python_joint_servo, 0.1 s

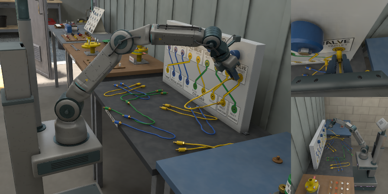R joints 24 33 -19 57 38 60 -44, 690 -332 254, 66 -2 -75, -5 -100 -1, 16. Torso joints 330. Base. Camera -188 -1175 604, 44 82 -37, 89 -46 4
arm.servo_j([0.423, 0.582, -0.326, 0.994, 0.661, 1.043, -0.772])
arm.gripper.move(0.016)
torso.move(0.330)
base.move(0.000, 0.000, 0.000)

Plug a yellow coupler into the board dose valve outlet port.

arm.servo_j([0.425, 0.625, -0.313, 0.943, 0.684, 1.008, -0.759])
arm.gripper.move(0.000)
base.move(0.000, 0.000, -0.001)
